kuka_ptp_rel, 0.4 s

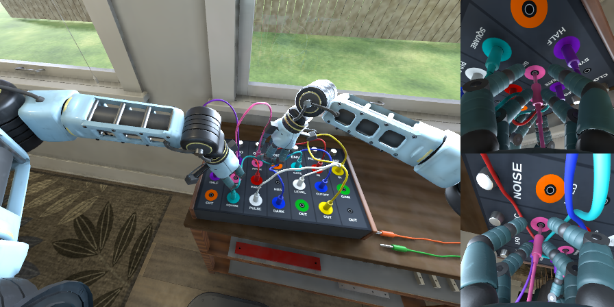R joints 84 29 -84 86 -87 73 43, 526 -24 110, 5 36 -93, -97 -21 -14, 23, tips 19 -19 131, 19 20 131, -19 13 134, -19 -12 134. L joints 101 42 -103 124 -104 68 131, 437 69 107, 31 -18 -94, 68 73 9, 26, tips 18 20 131, 19 -22 131, -19 -12 133, -19 12 133. Torso joints 599. Base. Camera 131 14 537, 66 12 -75, 18 -98 0

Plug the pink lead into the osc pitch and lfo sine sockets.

R: PTP_REL {A1 -1.32, A2 -0.10, A3 -0.70, A4 -0.36, A5 -0.90, A6 -1.37, A7 -0.46}
R: GRIP(23.3)
L: PTP_REL {A1 -1.64, A2 -0.28, A3 -1.18, A4 -0.28, A5 -2.41, A6 -1.15, A7 0.66}
L: GRIP(25.4)
